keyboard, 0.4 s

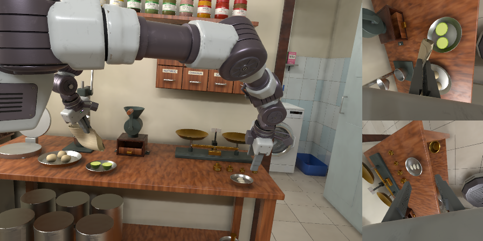R 267 303 857, 1 88 48, -2 48 -88, 57. L -346 290 1024, 25 86 45, -39 51 -77, 5. Camera 438, 2 20 98, 100 -8 0

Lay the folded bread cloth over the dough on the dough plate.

R> a1 L> a66 f8 w22 i2 e8 l1 x1
